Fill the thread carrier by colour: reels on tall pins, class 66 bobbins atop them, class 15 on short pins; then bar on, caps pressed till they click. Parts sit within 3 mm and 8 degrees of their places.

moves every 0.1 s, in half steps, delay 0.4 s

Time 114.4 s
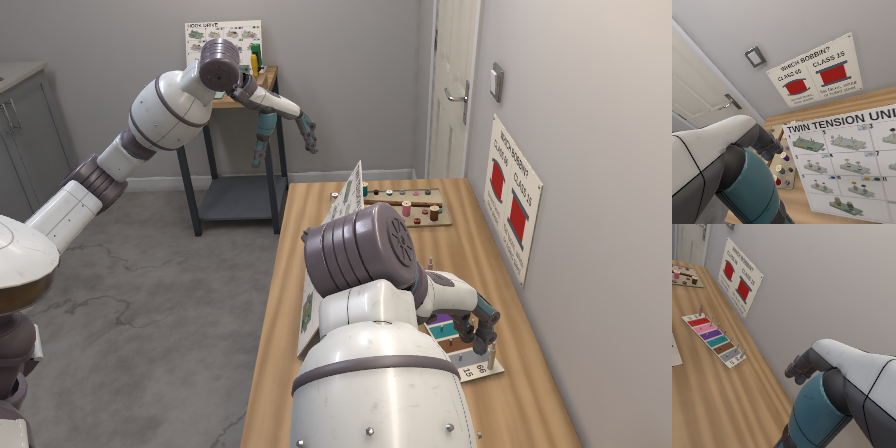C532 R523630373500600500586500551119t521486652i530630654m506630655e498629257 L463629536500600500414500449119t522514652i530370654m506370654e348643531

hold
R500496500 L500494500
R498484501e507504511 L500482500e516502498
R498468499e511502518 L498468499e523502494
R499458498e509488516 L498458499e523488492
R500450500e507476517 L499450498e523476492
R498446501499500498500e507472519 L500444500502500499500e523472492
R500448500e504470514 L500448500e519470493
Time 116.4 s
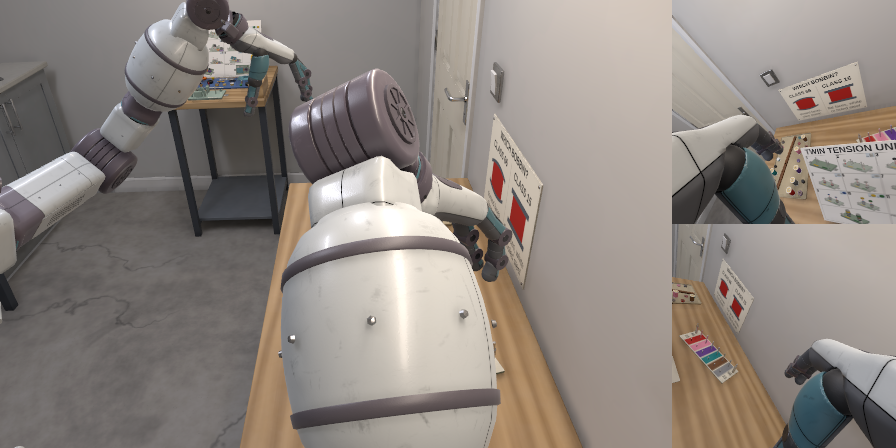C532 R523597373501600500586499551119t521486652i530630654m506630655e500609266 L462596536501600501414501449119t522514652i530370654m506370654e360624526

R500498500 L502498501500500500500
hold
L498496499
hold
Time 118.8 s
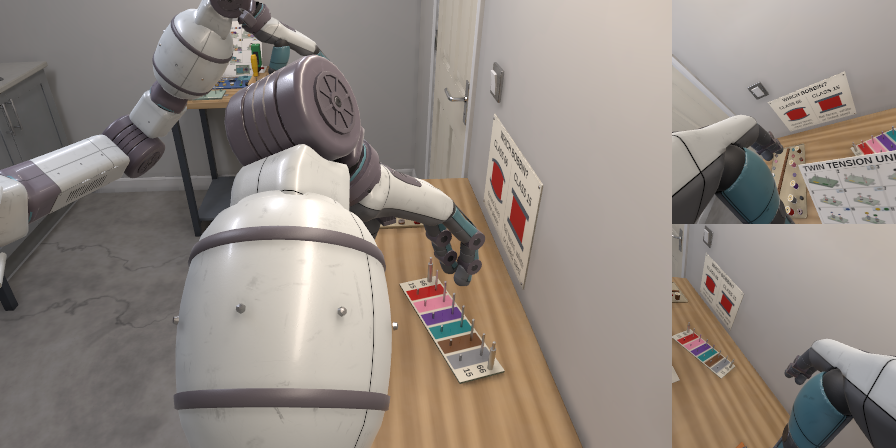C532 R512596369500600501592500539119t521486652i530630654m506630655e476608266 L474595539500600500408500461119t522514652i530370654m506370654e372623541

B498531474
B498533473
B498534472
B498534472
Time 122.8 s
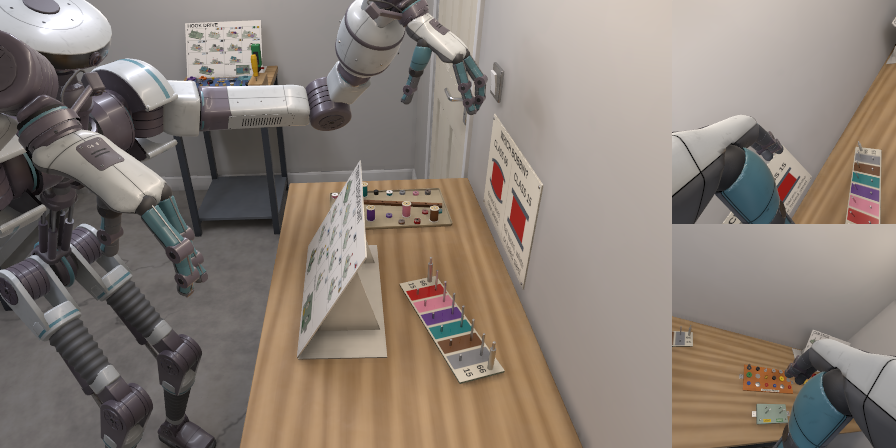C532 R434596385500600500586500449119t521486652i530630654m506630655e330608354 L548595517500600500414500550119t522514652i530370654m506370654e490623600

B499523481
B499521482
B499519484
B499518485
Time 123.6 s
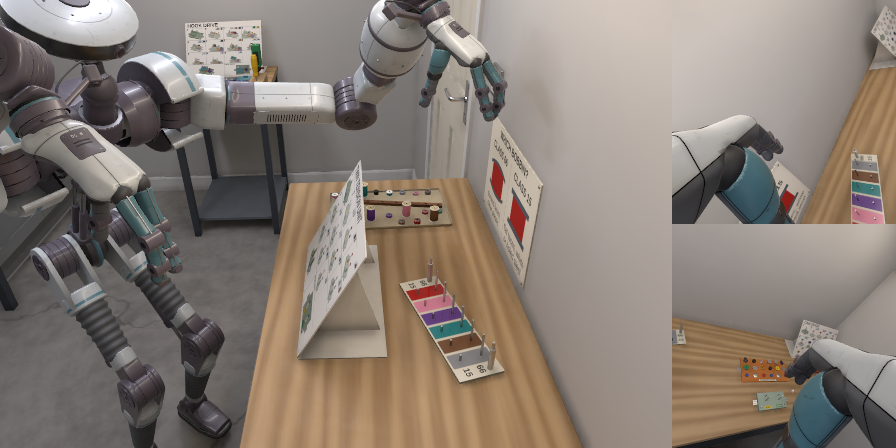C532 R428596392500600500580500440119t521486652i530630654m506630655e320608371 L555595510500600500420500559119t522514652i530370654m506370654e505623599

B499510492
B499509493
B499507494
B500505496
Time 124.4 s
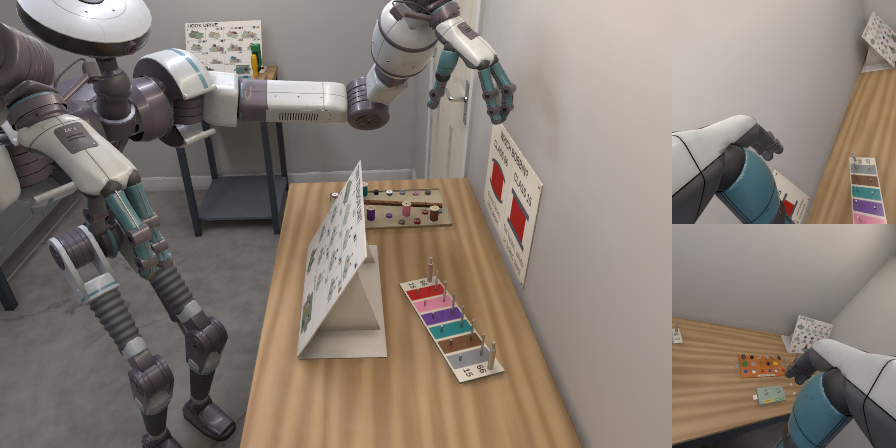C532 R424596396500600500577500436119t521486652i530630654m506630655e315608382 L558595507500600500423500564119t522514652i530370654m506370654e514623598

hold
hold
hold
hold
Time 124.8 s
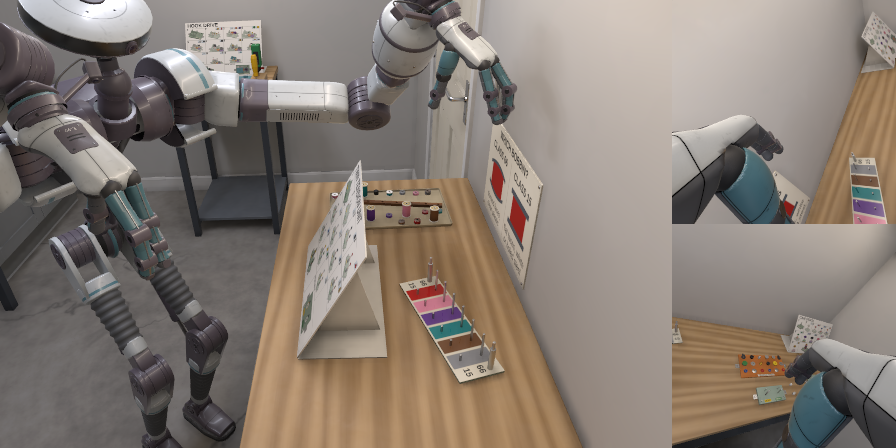C532 R424596396500600500577500436119t521486652i530630654m506630655e315608382 L558595506500600500423500564119t522514652i530370654m506370654e515624598

L499500502
L500500506501502498500
L499498511503504497500e498492517
L497498513505506496500e498486523
L498500517507506494500e497484528
L498502521509508494500e496484532
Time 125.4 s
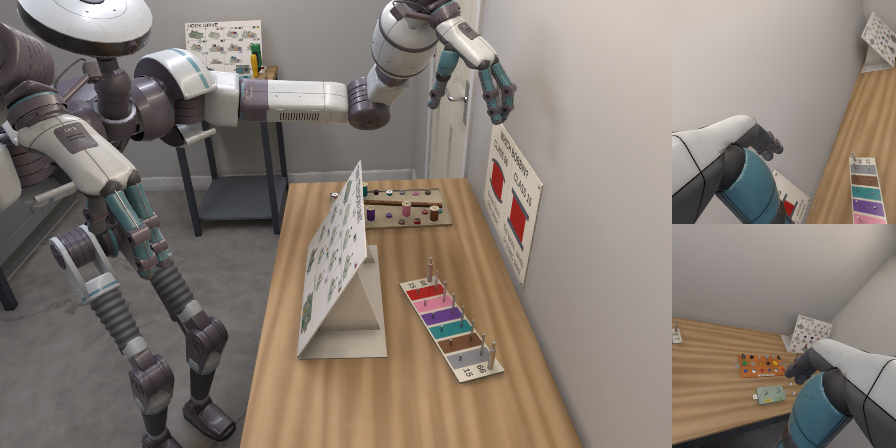C532 R424596396500600500577500436119t521486652i530630654m506630655e315608382 L558595507501600500424501565119t522514652i530370654m506370654e514624599

L497502526509510494500e495486535
L497502528508510492500e493482541
L496504532510512491500e490478548
L496506538512512492500e489476551
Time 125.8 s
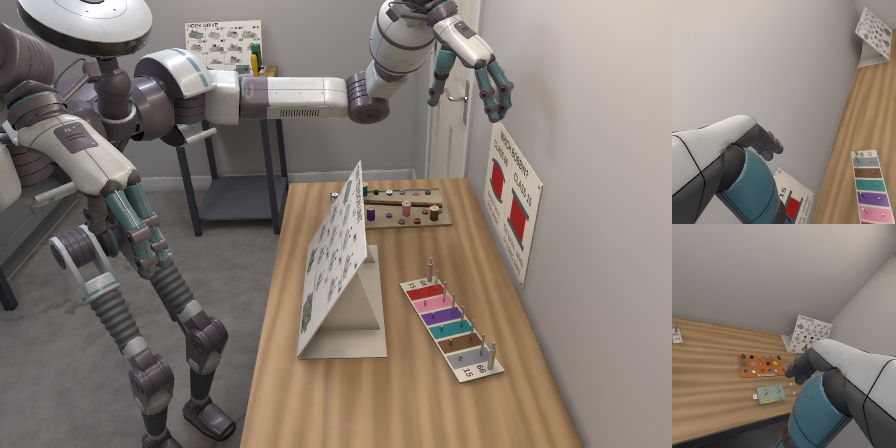C532 R424596396500600500577500436119t521486652i530630654m506630655e315608382 L558595511505600505427500568119t522514652i530370654m506370654e514620605

L495510543513514494500e485476558
L494512547513514494500e483476559
L493518550513514494500e480478562
L492522554515516496500e475474567
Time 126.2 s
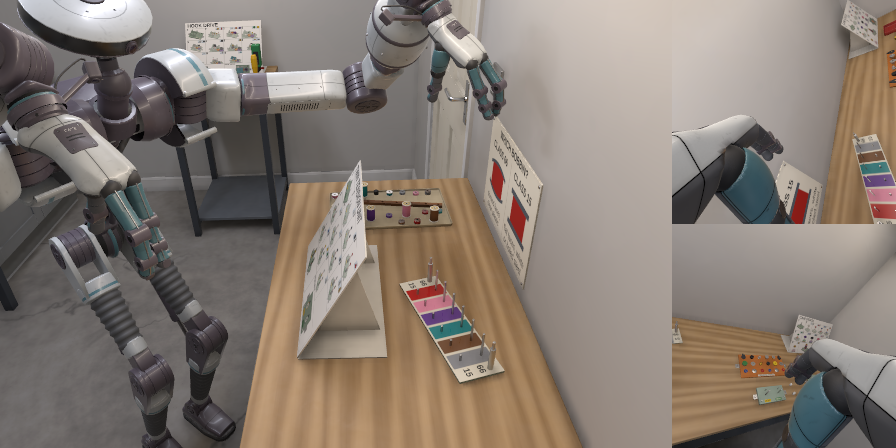C532 R424596396500600500577500436119t521486652i530630654m506630655e315608382 L557596518513598513433499574119t522514652i530370654m506370654e512616615

L492524560515516496500e469474575
L488528563514516498500e465478576
L485534568515516500500e463484570
L486536570513516503500e459484571
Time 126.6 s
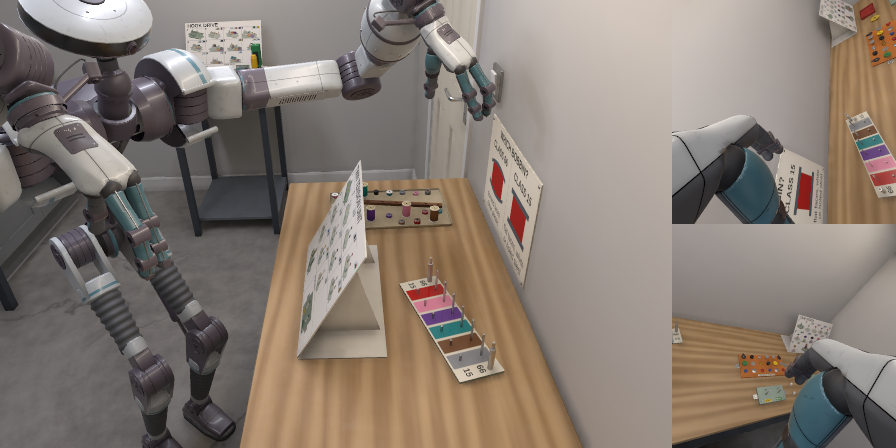C532 R424596396500600500577500436119t521486652i530630654m506630655e315608382 L556600529519596522442493581119t522514652i530370654m506370654e507610628

L483544573514516505500e453484577
L479546576512516505500e448490576
L475548575510516506500e444490577
L469554577508516508500
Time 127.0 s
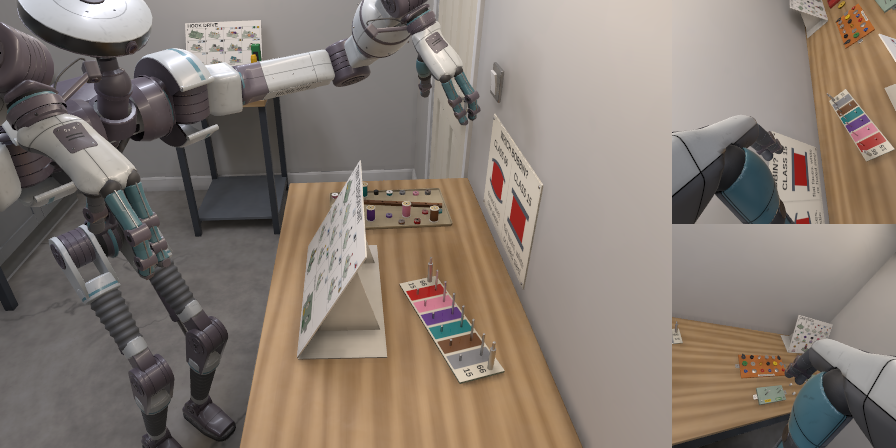C532 R424596396501600500577500436119t521486652i530630654m506630655e315608382 L554607544524592530452484586119t522514652i530370654m506370654e499606645

L465556578507514511500
L463560577505514511500
Re501500502 L459560571501514512500e431506565
L454562568499514513500e432514562
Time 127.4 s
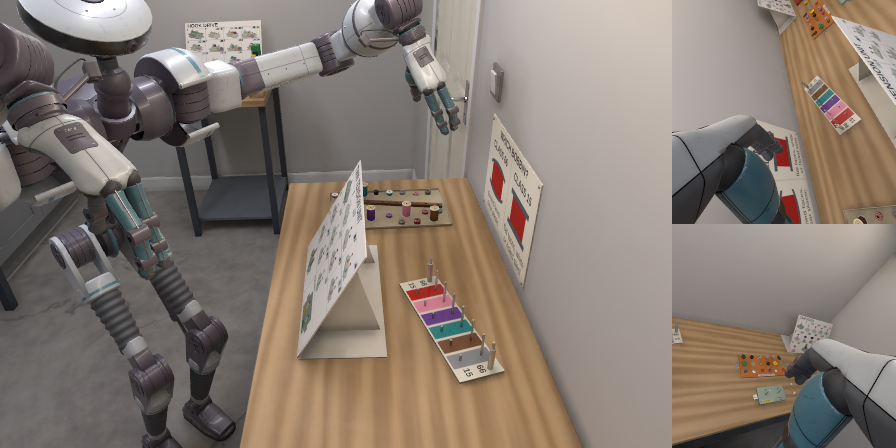C532 R424596396501600500577500436119t521486652i530630654m506630655e315607382 L549618561525590535464475590119t522514652i530370654m506370654e487604662

L448564568498514515500e425518560
L445564563495514514500e424518556
L443564555494512514500e424520550
L442560547492510515500e425520545
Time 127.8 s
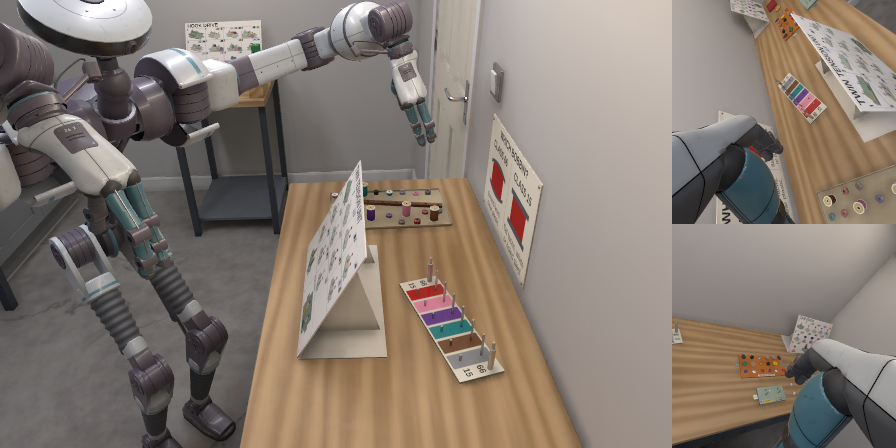C532 R424596396500600500577500436119t521486652i530630654m506630655e315607382 L540631577522591535477470593119t522514652i530370654m506370654e472605676

L441560541489510513500e428524538
L441556533489510511500e430526534
L439552527487508512500e432526531
L442550522487508512500e432528525
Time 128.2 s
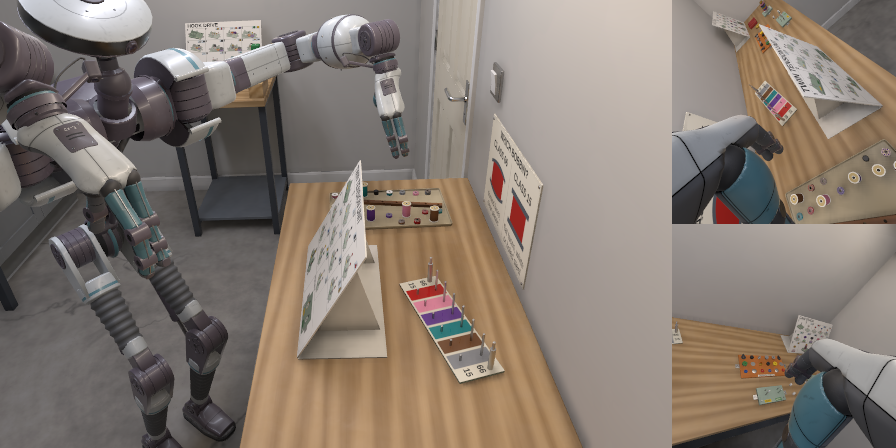C532 R424596396501600500577500436119t521486652i530630654m506630655e315607382 L529644588516594529487472595119t522514652i530370654m506370654e459608685

L443546518486508510500e435528522
L447540510484506511500e439532519
L450536505484504509500e445528513
L453532502485504506500e449528510
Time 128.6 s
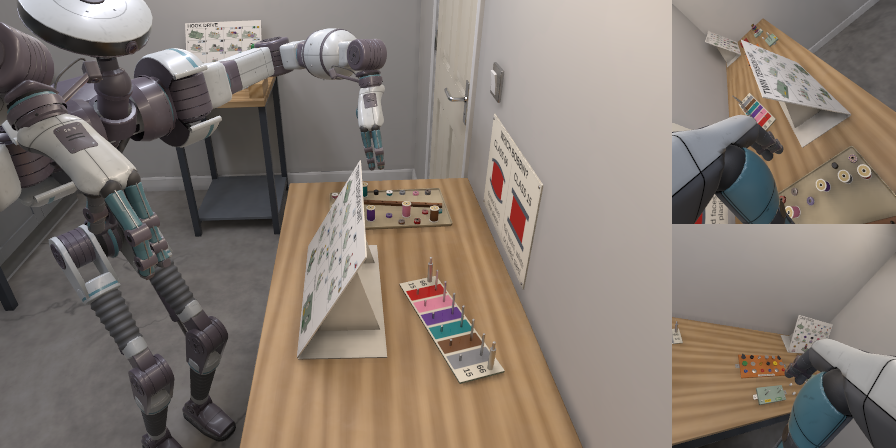C532 R424596396501600500577500436119t521486652i530630654m506630655e315607382 L513657595510598519497482598119t522514652i530370654m506370654e439616695

L455530502487504506500e451524509
L462524498487504506500e458520507
L464522497489504505500e466522503
L472516495491502505500e470518504
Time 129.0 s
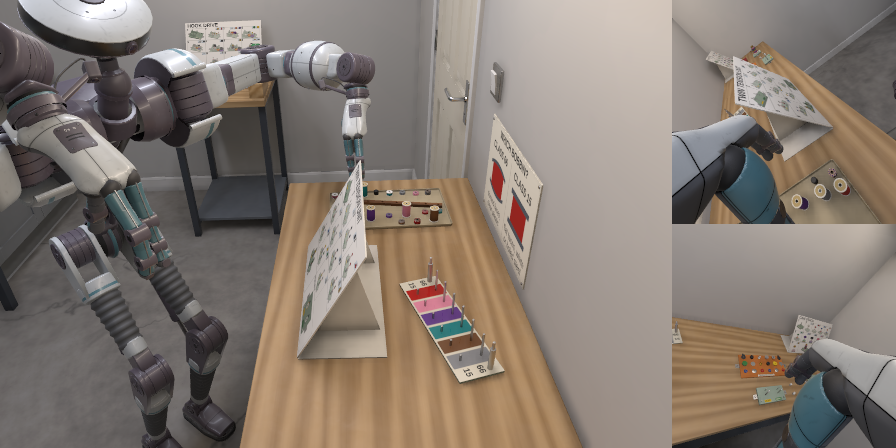C532 R424596396500600500577500436119t521486652i530630654m506630655e315607382 L502666596504600507502493600119t522514652i530370654m506370654e426622698

L476514496491502505500e474516503
L482510497492502502500
L487508497494500502500
L491504498
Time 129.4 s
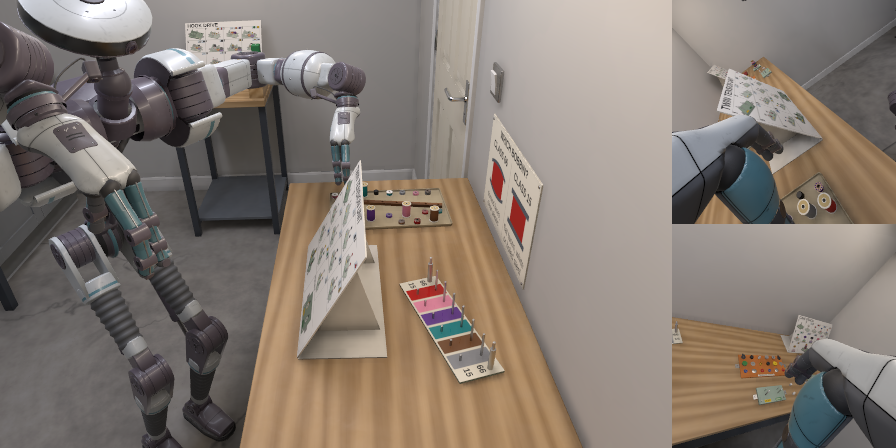C532 R424596396500600500577500436119t521486652i530630654m506630655e315607382 L494670595501600499505501600119t522514652i530370654m506370654e418627699

hold
hold
hold
Li499500500m500504500
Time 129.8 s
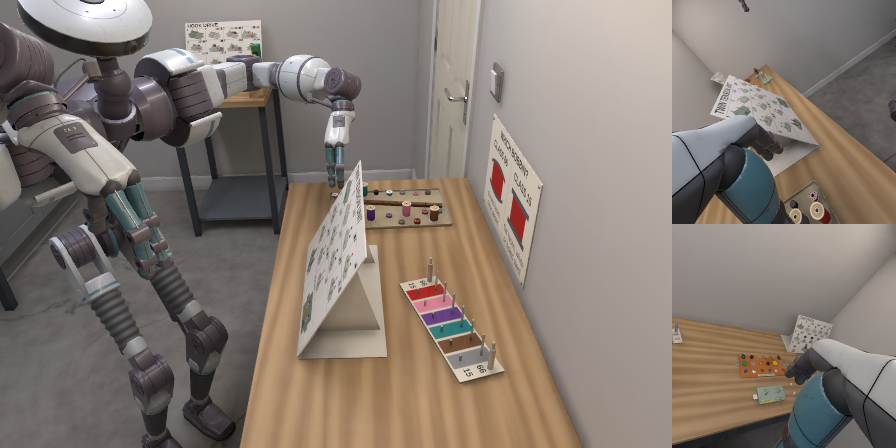C532 R424596396500600500577500436119t521486652i530630654m506630655e315607382 L491672595500600494505506600119t522514652i530370654m506370654e415628700

Li497500500m500529496
Li494500499m501561476
Li493500499m502564452
Lm502543448
Lm502518466
Lm501505487
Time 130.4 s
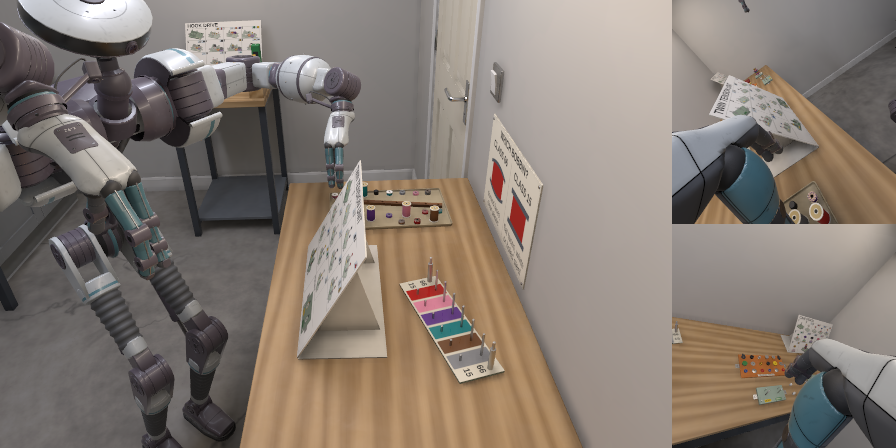C532 R424596396500600500577500436119t521486652i530630654m506630655e315607382 L491672595500600494505506600114t522514652i528371653m506387653e415628700

Lm500502492
hold
hold
hold
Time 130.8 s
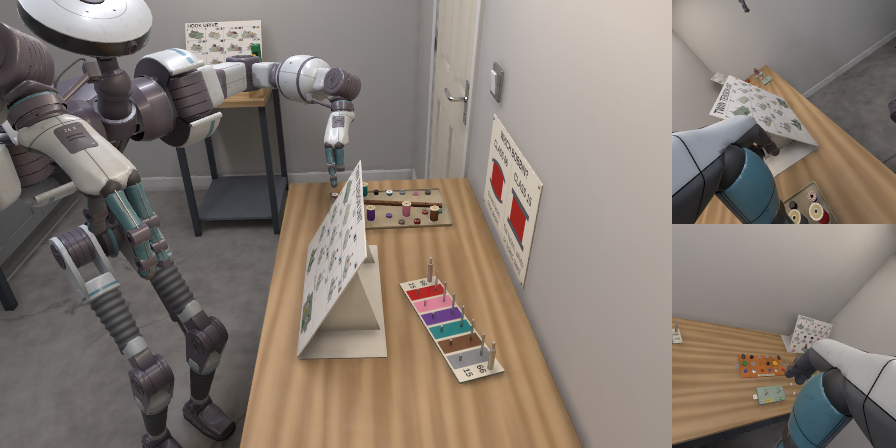C532 R424596396500600500577500436119t521486652i530630654m506630655e315607382 L491672595500600494505506600086t522514652i522371653m508444599e415628700

hold
L500484500t500498500i500509502
L500476500t500495501i500512502
L500514500t500492501i500514501e498502501
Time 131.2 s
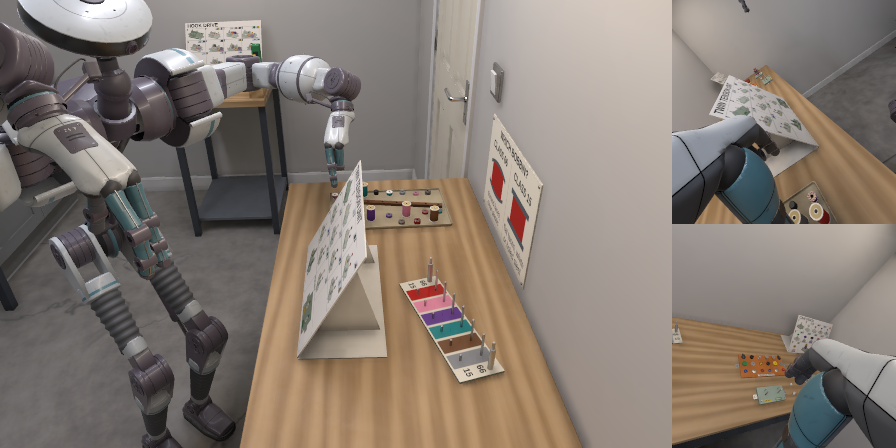C532 R424596396500600500577500436119t521486652i530630654m506630655e315607382 L491672595500600494505506600086t522514652i522371653m508445593e415628700

L500564500t500491501i500512500e496506499
L502590501t499489500i499511500e496508499
L502596501t499489500i499511499e499508498
L500586500t500489500i500511493e501508498
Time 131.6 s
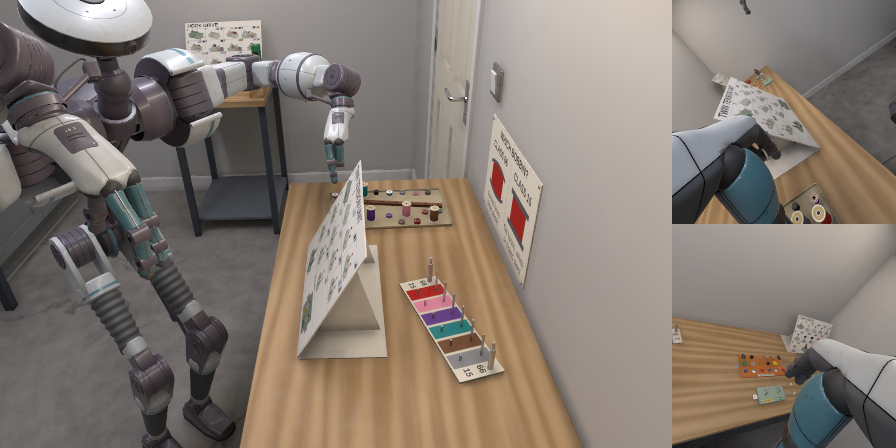C532 R424596396500600500577500436119t521486652i530630654m506630655e315607382 L491671595500600494506506600075t522509653i522382655m508445593e415628700

L498568501t501489500i502511487e501508498
L498546501t501490497i503509484
L500530500t501489490i503509488
L500512500t502489483i502509493
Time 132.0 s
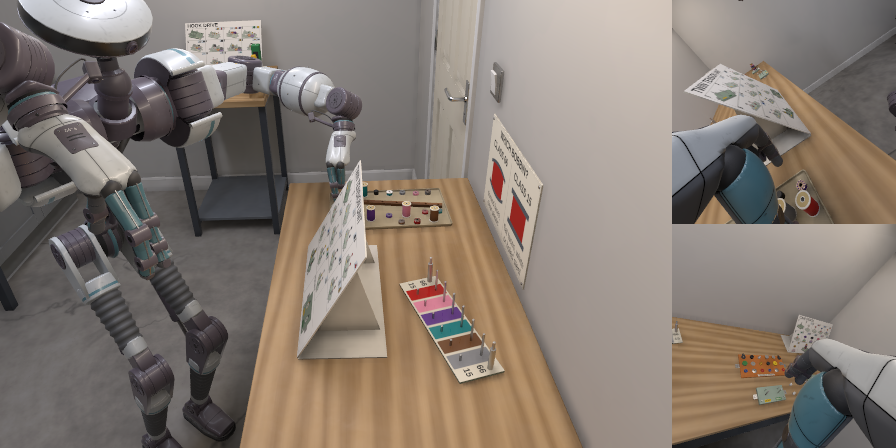C532 R424596396500600500577500436119t521486652i530630654m506630655e315607382 L491691595499600494506506600054t521496653i521398653m508445593e415630699

Lt502491483i501503497
L500500500t501492489i500502499
Lt500491495i500503500
Lt499500503i500503500
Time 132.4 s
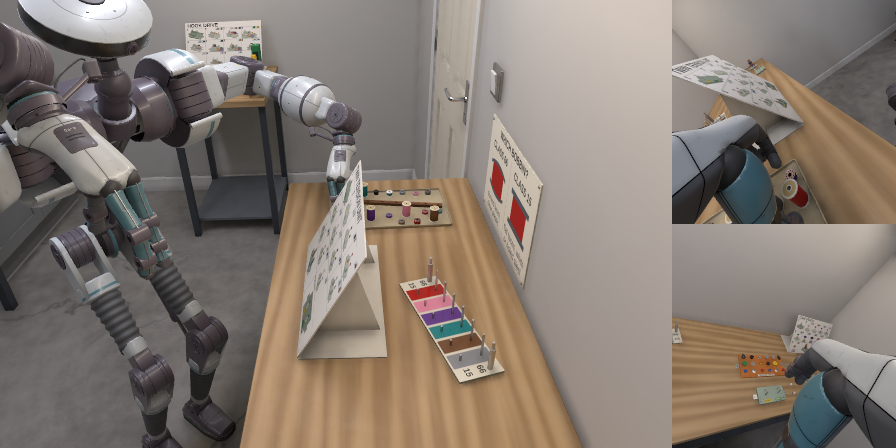C532 R424596396500600500577500436119t521486652i530630654m506630655e315607382 L491698595500600494506506600036t523483648i525409637m508445593e415630699

Lt500495501i501509497m501500497
Lt500503499i500501500m501500500
Lt501499498m500500501
Lt500498498
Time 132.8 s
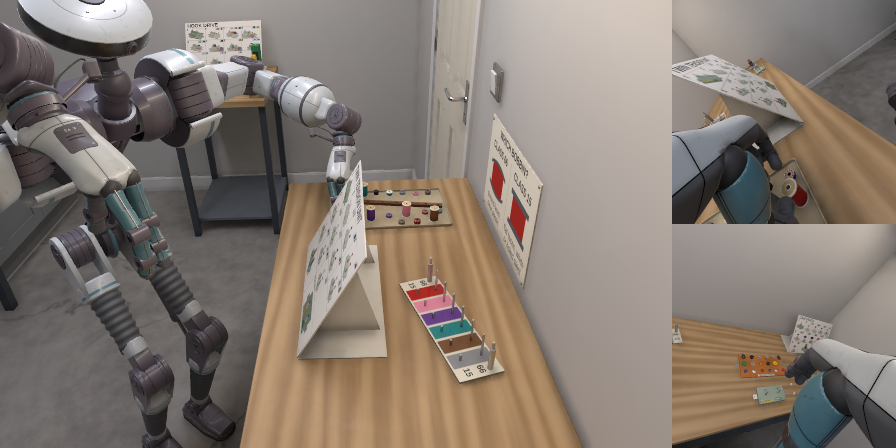C532 R424596396500600500577500436119t521486652i530630654m506630655e315607382 L491699595500600494506506600022t524472634i525414635m508445593e415630699

Lt500495498i500503499m500501500
Lt501490497i502510497m500501496
Lt500499500i500499500m500501500
Lm500500501
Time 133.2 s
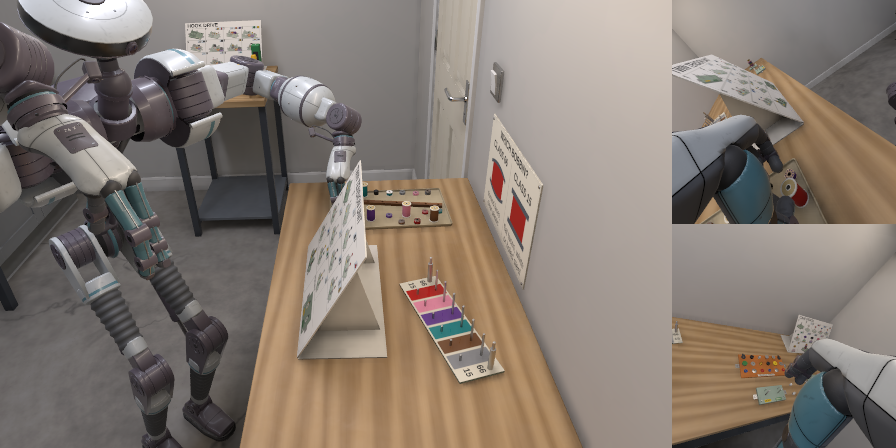C532 R424596396500600500577500436119t521486652i530630654m506630655e315607382 L491698595500600494506506600022t524473634i525416635m509445593e415630699

hold
Lm500499501
L500502500
L500508500
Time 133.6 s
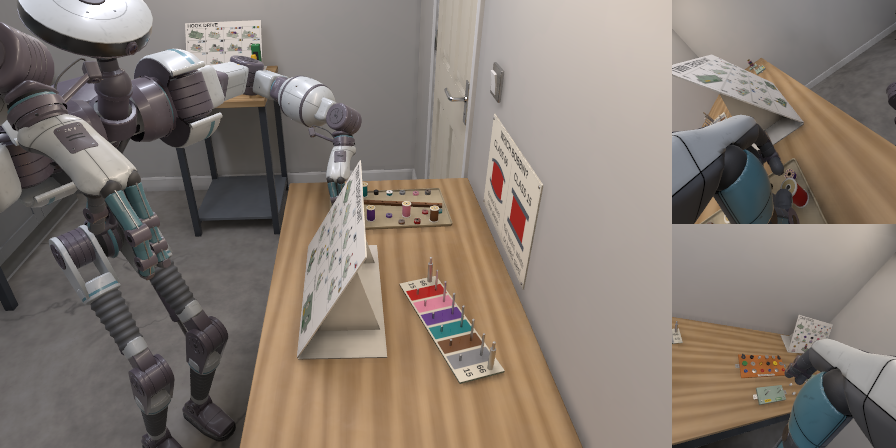C532 R424596396500600500577500436119t521486652i530630654m506630655e315607382 L491698595500600494506506600015t524467632i526417634m508446592e415630699

L500516500
L500522500
L500522500
L500518500e501508498
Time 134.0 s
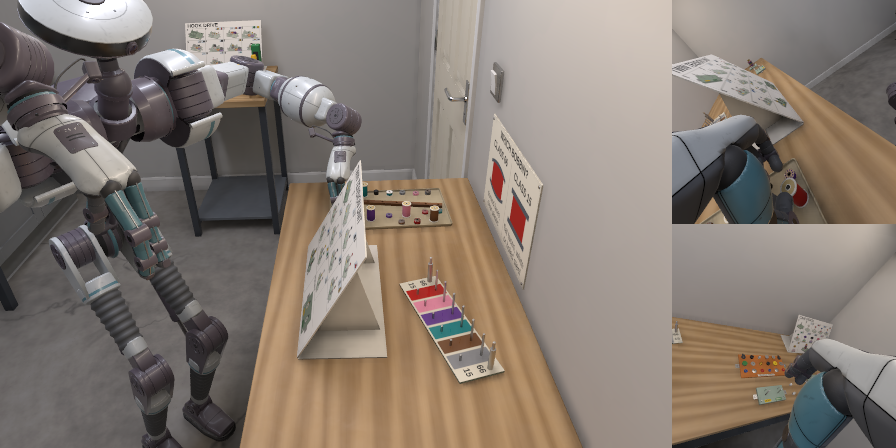C532 R424596396500600500577500436119t521486652i530630654m506630655e315607382 L491699595500600494506506600018t524469633i526415635m508446593e415630699

L501512502
L501508502
hold
hold
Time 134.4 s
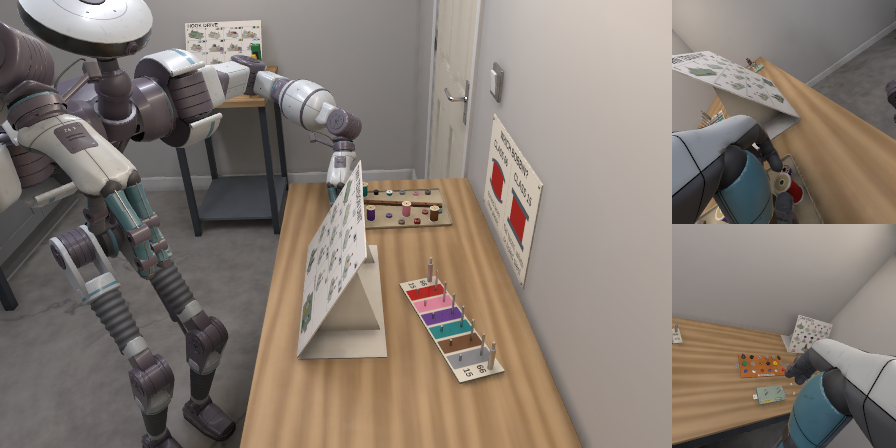C532 R424596396500600500577500436119t521486652i530630654m506630655e315607382 L491704595500600494506506600018t524469633i526415635m508446593e416630699

hold
Lt500497500i500503500
Lt500495500i500504500
Li500504500
Li500504500
Li500504500
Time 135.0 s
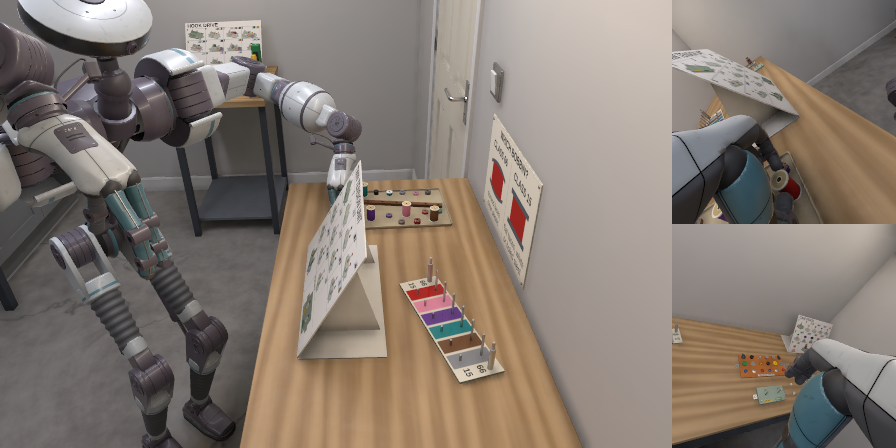C532 R424596396500600500577500436119t521486652i530630654m506630655e315607382 L491705595500600494506506600018t524468633i526415635m508446593e416631699

Lt500503500i500500501
Lt500501499i500501499m500500498
Lt501498499i501502499m500501496
L500492500t501496499i501505498
L500476500m500500496
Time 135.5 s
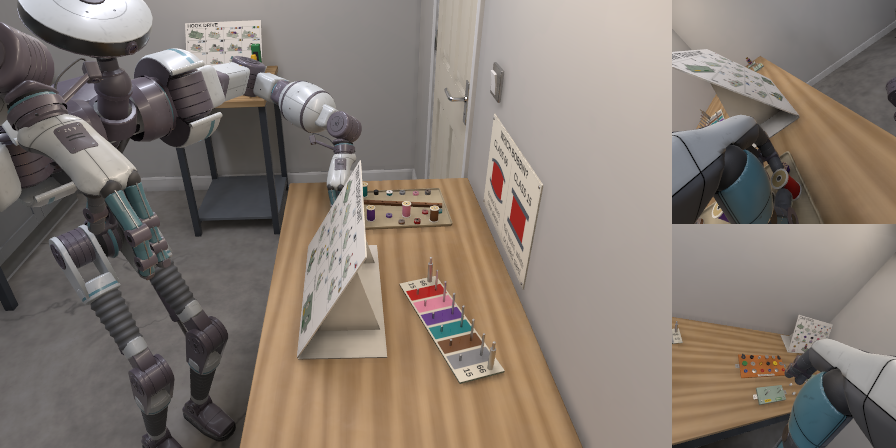C532 R424596396500600500577500436119t521486652i530630654m506630655e315607382 L491705595500600494506506600011t524464633i526420635m508446593e416631699

L506452500t500496499m500500496e500496500
L519430501m500500496e506494500
L540424495t500495499i501504499m500500496e532494495
L567436488m500500496e565492488
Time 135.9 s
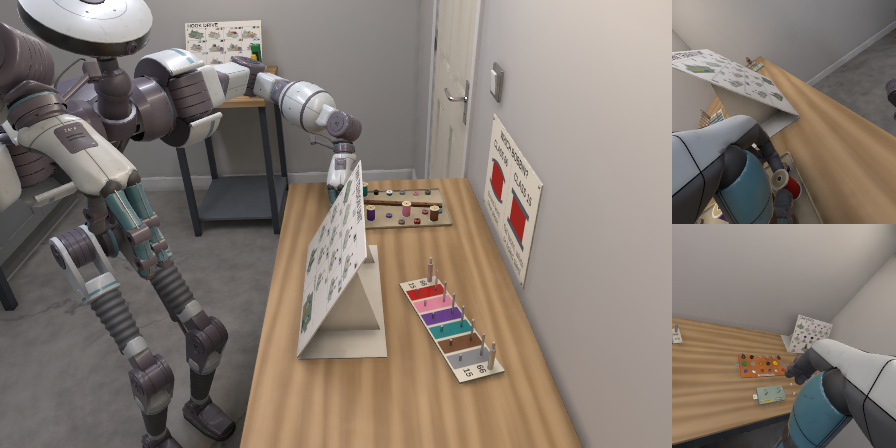C532 R424596396500600500577500436119t521486652i530630654m506630655e315607382 L491703595500600494506506600011t525465633i527421635m508446589e416630699

L587456476m500500496e590486482
L595474462m500500496e607480473
L591488446500502500500e611474467
L582496436499506498500m500499498e610470462
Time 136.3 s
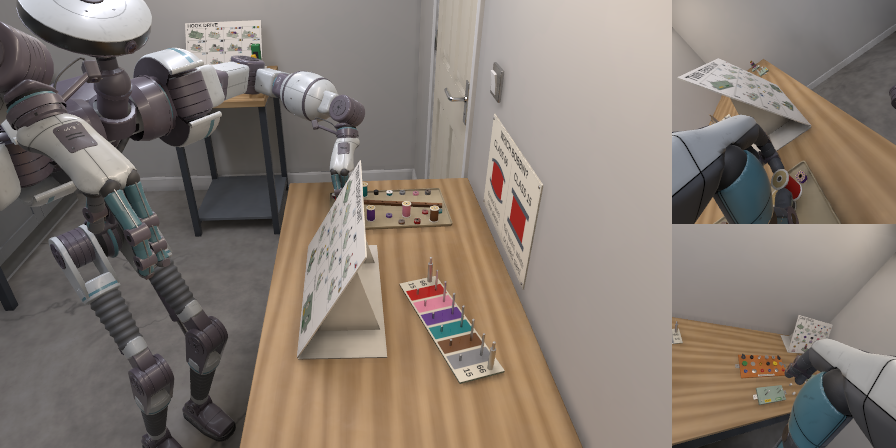C532 R424596396501600500577500436119t521486652i530630654m506630655e315607382 L497689594500600494505506600010t524464633i527422635m509446584e422629698

L572496430501510498500e612464453
L565498426501514498500e606466448
L557500422499518498500
L552498424499520498500
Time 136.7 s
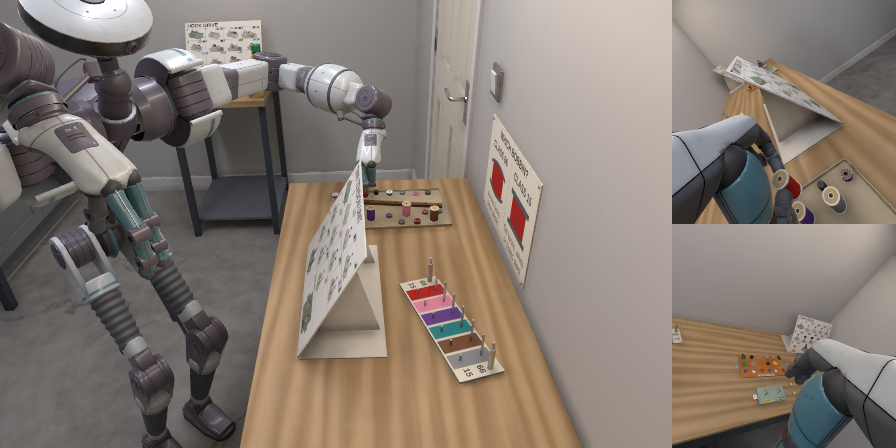C532 R424596396500600500577500436119t521486652i530630654m506630655e315607382 L517684585499600494507506600010t524464633i527422635m509446580e446623691

L545500423499522498500
L540498421499522498500
L537496422500524500500
L534496420500524500500
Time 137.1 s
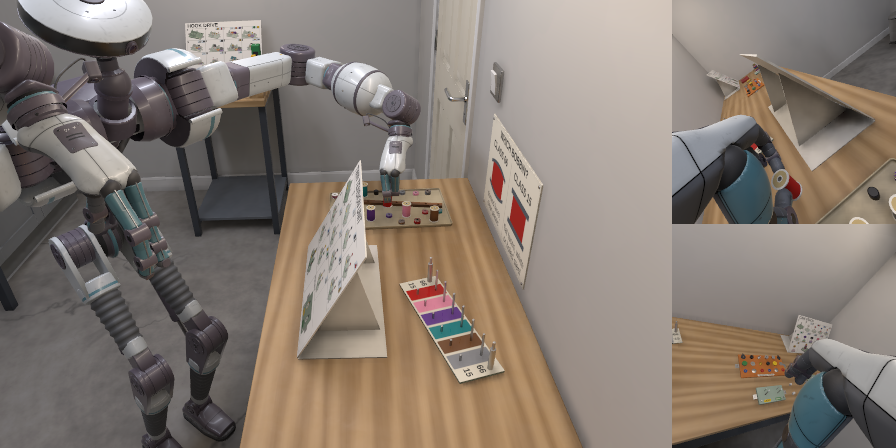C532 R424596396500600500577500436119t521486652i530630654m506630655e315607382 L529683571499600495517505598010t524464633i527422635m509445579e464617681

L532496419499522498500e572464416
L530496419499524498500e567466411
L528494420499524498500
L523498419500524500500
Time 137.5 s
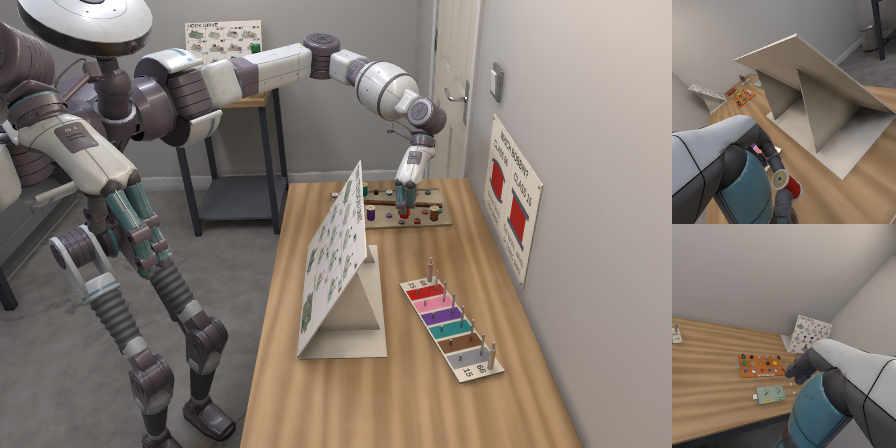C532 R424596396500600500577500436119t521486652i530630654m506630655e315607382 L539682551498600495536505593010t524464633i527422635m509445579e488606660

L520496416499524498500e549498406
L520498416499522498500
L517500417500522500500
L515502417500522500500
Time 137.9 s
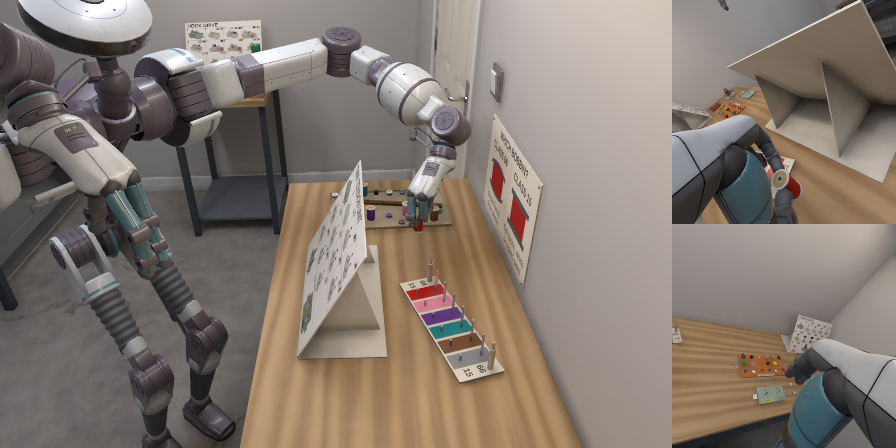C532 R424596396500600500577500436119t521486652i530630654m506630655e315607382 L545681533497600495552505585010t524464633i527422635m509445579e502600640

L510510425499518498500e530502411
L508516438499514498500e521502426
L505520459500510500500e512504447
L503520482
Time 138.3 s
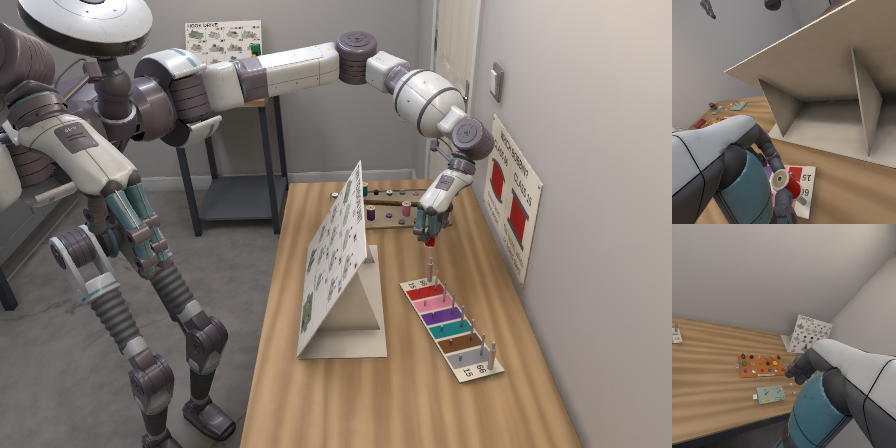C532 R424596396500600500577500436119t521486652i530630654m506630655e315607382 L549681517497600496565506576010t524464633i527422635m509445579e509600624

L501516498499500498500
hold
L500500500
hold
